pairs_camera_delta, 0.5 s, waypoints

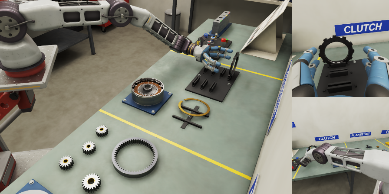R 372 -175 1121, 80 42 -44, -60 55 -58, 120, tips 19 -68 147, 18 68 147, -18 68 147, -18 -68 147. Base. Camera 1524, -1 -79 -62

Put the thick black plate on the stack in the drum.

position x=+41 y=+20 z=-4 rotation rx=-5.1 ry=-2.3 rz=-3.2 grip=-1 thumb thumb_x=+0 thumb_y=+0 thumb_z=+0 ring ring_x=+0 ring_y=+0 ring_z=+0 | base forward=+0 left=+0 turn_left=+0.0
